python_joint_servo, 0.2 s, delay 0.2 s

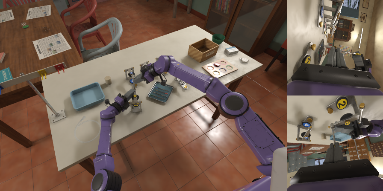R joints 105 7 64 34 135 57 121, 764 -17 172, 44 62 -64, -82 58 -1, 5. L joints 66 12 120 35 141 48 -22, 766 16 85, 50 -87 1, -1 1 100, 6. Torso joints 617. Camera 166 177 786, 60 -23 -77, -41 -91 -4
right.servo_j([1.832, 0.121, 1.117, 0.590, 2.349, 0.994, 2.107])
right.gripper.move(0.005)
left.servo_j([1.157, 0.205, 2.101, 0.617, 2.466, 0.845, -0.381])
left.gripper.move(0.006)
torso.move(0.617)

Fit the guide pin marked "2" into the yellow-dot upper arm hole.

right.servo_j([1.787, 0.135, 1.066, 0.637, 2.428, 0.896, 2.088])
right.gripper.move(0.000)
left.servo_j([1.157, 0.205, 2.102, 0.618, 2.466, 0.844, -0.382])
left.gripper.move(0.000)
